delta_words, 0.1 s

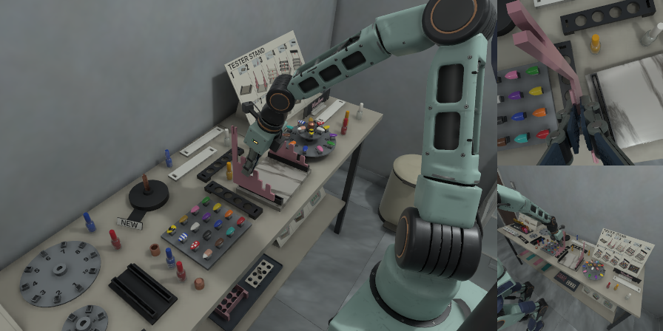R -1 661 760, -28 94 18, 56 1 83, 4. Base. Camera 796, 0 65 76, 100 0 0

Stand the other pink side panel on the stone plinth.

R right 18 down 4 away 20 tipaway 1 ccw 1 close 4
